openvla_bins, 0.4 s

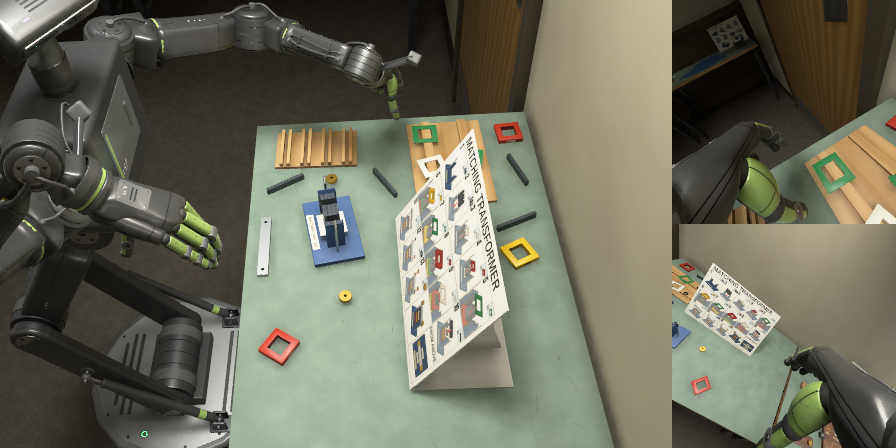R -221 32 950, 6 64 77, 100 -4 -5, 96, tips 15 -12 123, 21 106 124, 4 106 125, -13 107 122, -28 104 102. L 142 -288 1670, 33 62 71, -8 77 -64, 79, tips 15 0 124, 24 -93 126, 6 -94 125, -10 -40 66, -21 -39 59. Base. Camera 1234, -6 -64 -77

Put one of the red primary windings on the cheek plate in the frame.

128 128 128 128 128 128 255 128 128 128 128 128 128 128 128 128 128 128 128 128 128 128 109 151 158 127 113 104 210 128 128 128 128 128 128 128 128 128 128 128 128 128 128 128 128 128 128
